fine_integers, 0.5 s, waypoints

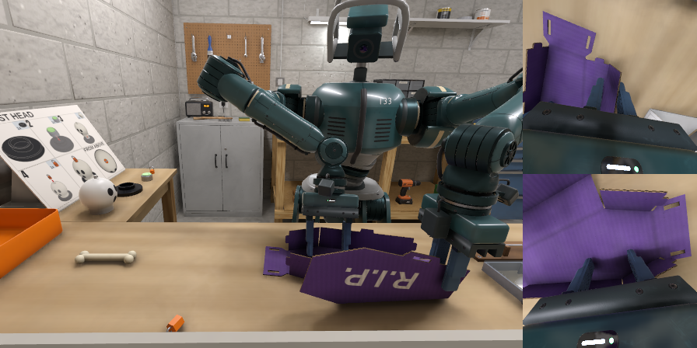R 439 -87 16, 35 3 -94, 7 -100 0, 61. L 537 85 59, 0 0 -100, 97 22 0, 23. Base. Camera 938 -144 341, -94 -16 -31, -18 98 2
43890,-8749,1616,-30732,-1101,-5580,6074,53689,8482,5855,-19573,-24561,-5,2300,0,0,0

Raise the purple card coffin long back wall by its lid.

43968,-8821,546,-30684,-960,-5414,6039,53762,8483,5770,-19532,-24532,5,100,12,8,2
